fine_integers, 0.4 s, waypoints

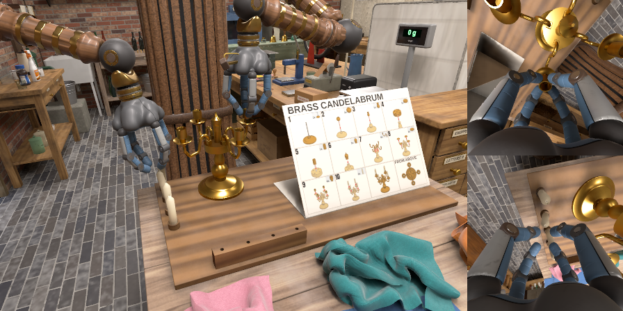R 516 -236 147, 12 14 -98, 80 57 18, 33, tips 0 -27 179, 27 0 179, 0 26 179, -26 0 179. L 474 56 244, 1 -4 -100, -17 -98 4, 21, tips 0 21 178, 21 0 179, 0 -20 178, -20 1 179. Base. Camera 1278 -249 515, -86 27 -44, 32 95 -4
51634,-23649,14694,14087,27399,2761,3349,0,-2670,17854,2722,-7,17896,3,2638,17852,-2638,-32,17866,47416,5620,24379,30888,-2627,259,2146,0,2137,17804,2055,24,17858,-27,-1970,17835,-2041,66,17853,0,0,0

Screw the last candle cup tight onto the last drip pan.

51633,-23633,14706,14086,27397,2741,3390,0,-2680,17854,2700,-7,17837,2,2697,17862,-2639,-32,17817,47372,5634,24152,30888,-2637,265,660,0,1230,17320,564,91,17064,35,-707,17167,-702,84,17137,4,5,0
